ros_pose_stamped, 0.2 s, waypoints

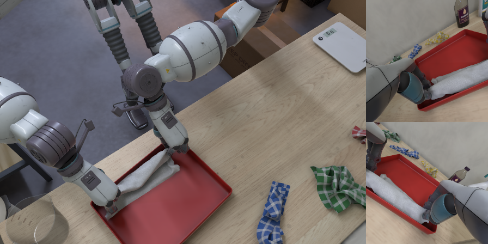R 733 -488 906, 0 0 -100, 98 19 0, 0, tips 21 48 154, 31 64 155, 6 59 153. L 706 -259 905, 0 0 -100, -98 -21 0, 0, tips 20 -44 154, 31 -62 155, 6 -61 154. Base. Camera 1067 -472 1790, -41 29 -87, 58 81 0
right_pose: {position: {x: 0.7328, y: -0.4881, z: 0.9060}, orientation: {x: 0.635, y: 0.773, z: 0.002, w: 0.001}}
right_gripper: {position: 0.0000}
right_thumb: {thumb_x: 0.0211, thumb_y: 0.0480, thumb_z: 0.1537}
right_index: {index_x: 0.0311, index_y: 0.0637, index_z: 0.1553}
right_middle: {middle_x: 0.0060, middle_y: 0.0594, middle_z: 0.1526}
left_pose: {position: {x: 0.7057, y: -0.2593, z: 0.9045}, orientation: {x: 0.779, y: -0.627, z: -0.001, w: 0.002}}
left_gripper: {position: 0.0000}
left_thumb: {thumb_x: 0.0200, thumb_y: -0.0439, thumb_z: 0.1541}
left_index: {index_x: 0.0311, index_y: -0.0615, index_z: 0.1546}
left_middle: {middle_x: 0.0065, middle_y: -0.0614, middle_z: 0.1538}
base: {forward: 0.0000, left: 0.0000, turn_left: 0.000}

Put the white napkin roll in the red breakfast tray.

right_pose: {position: {x: 0.7362, y: -0.4872, z: 0.8984}, orientation: {x: 0.635, y: 0.772, z: 0.001, w: 0.001}}
right_thumb: {thumb_x: 0.0254, thumb_y: 0.0847, thumb_z: 0.1370}
right_index: {index_x: 0.0278, index_y: 0.0379, index_z: 0.1434}
right_middle: {middle_x: 0.0068, middle_y: 0.0518, middle_z: 0.1483}
left_pose: {position: {x: 0.7095, y: -0.2584, z: 0.8975}, orientation: {x: 0.779, y: -0.626, z: -0.001, w: 0.003}}
left_thumb: {thumb_x: 0.0259, thumb_y: -0.0818, thumb_z: 0.1381}
left_index: {index_x: 0.0278, index_y: -0.0388, index_z: 0.1440}
left_middle: {middle_x: 0.0069, middle_y: -0.0517, middle_z: 0.1485}
base: {forward: 0.0001, left: 0.0000, turn_left: 0.000}
